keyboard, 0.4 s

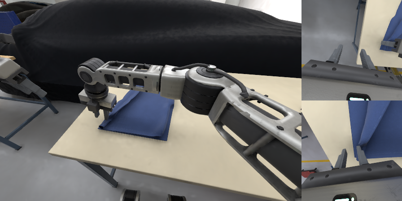R -205 348 282, -21 98 3, 96 21 -16, 30. L -397 223 284, 7 97 25, 97 0 -26, 53. Base. Head 6 43. Camera 574, 0 68 73, 100 0 0

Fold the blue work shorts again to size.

R> a2 w3
